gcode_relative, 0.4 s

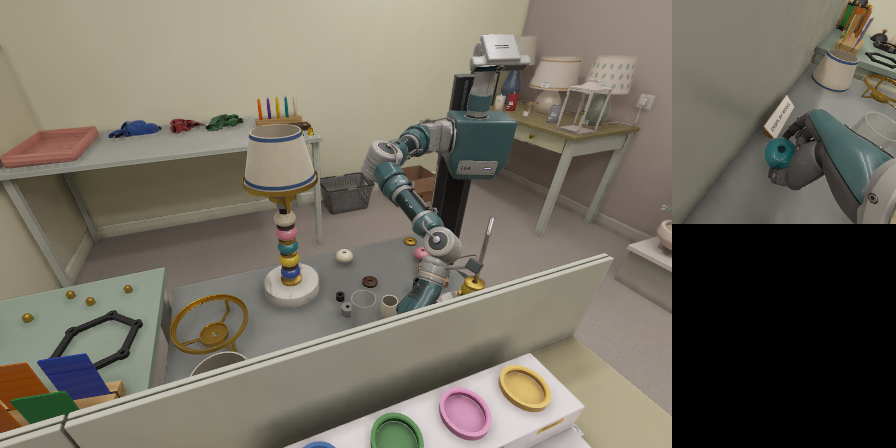R 778 -232 67, 37 24 -90, 55 -84 0, 31, tips 15 15 124, 14 79 125, 6 44 66, -9 40 58, -21 40 53. Base. Camera 1259 -374 659, -85 -9 -52, -9 100 -1

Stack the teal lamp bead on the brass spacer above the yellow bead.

G91 G1 X-10.9 Y-5.5 Z14.2 A0.0 B-0.1 C0.7 S16.7
M100 (middle) 0.0 0.5 -1.6
M100 (ring) -0.8 1.1 -1.0
